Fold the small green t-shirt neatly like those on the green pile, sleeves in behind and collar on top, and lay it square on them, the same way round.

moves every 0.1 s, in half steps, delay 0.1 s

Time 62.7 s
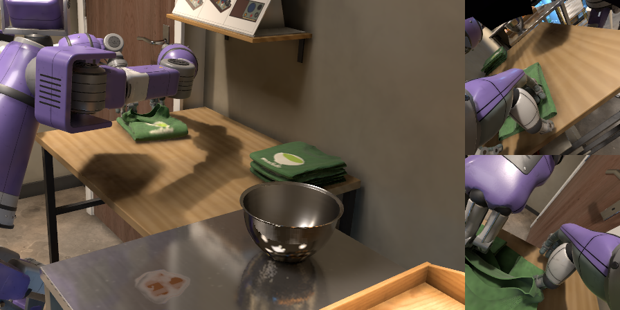C522 R448647727505600500453503588047t515516624i521578625m504577625r488578621e470597634 L419647713502600497450503586047t515484624i521422625m504422625r487422622e347606701

R488502521502500502500 L490502521502500502500
R490504521502500502500 L490502521502500502500
R492502518 L491502516502500502500
R491502516500500502500 L491502514502500502500
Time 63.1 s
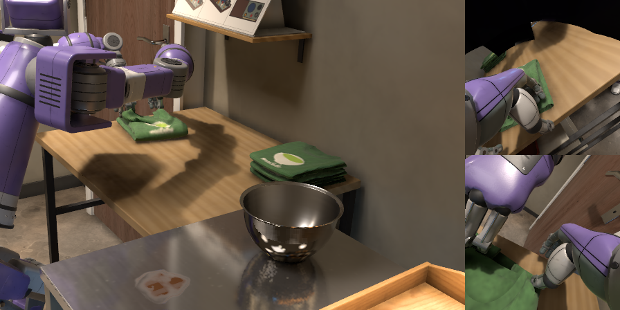C522 R446648732504600501453501588046t515517624i521578625m504577625r488578621e465598637 L417648718501600499449501586047t515484624i521422625m504422625r487422622e348605701

R491502514 L493502514
R494502510 L494502511
R497500507502500500500
R500500502 L498500502
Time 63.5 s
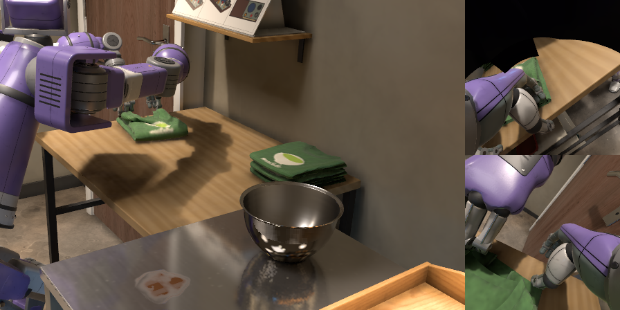C522 R444648734503600501453500588046t515517624i521578625m504577625r488578621e460598640 L415648720500600499450500586047t515484624i521422625m504422625r487422622e348605701

hold
hold
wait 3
R500488502 L500488500
R499476504 L498478502
